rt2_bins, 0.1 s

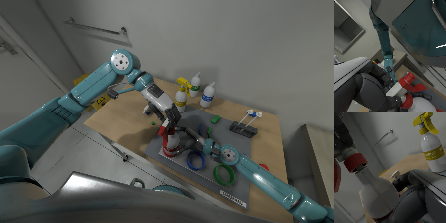R 329 34 931, -36 88 -31, 93 38 0, 86, tips 15 -4 124, 22 97 125, 4 97 125. L 334 54 1073, -11 -27 -96, 38 88 -29, 13, tips 15 -31 124, 21 -60 125, 4 -58 125. Base. Camera 128 15 1397, 61 12 -78, 20 -98 0

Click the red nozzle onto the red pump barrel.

0 128 128 128 128 128 128 26 128 128 128 128 128 128 128 128 128 128 127 127 128 128 128 255 128 128 128 128 128 128 128 128 128 128 128 128
